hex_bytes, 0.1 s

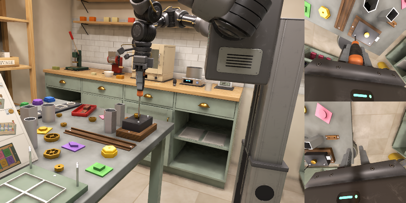R -60 205 1240, 0 100 0, 21 0 98, 24. L -36 163 907, 0 100 0, 15 0 99, 29. Base. Camera 388, 2 24 97, 100 -7 0

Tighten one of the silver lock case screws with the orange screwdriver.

800800800800800800C848018007F77F57F7558FF7800800800
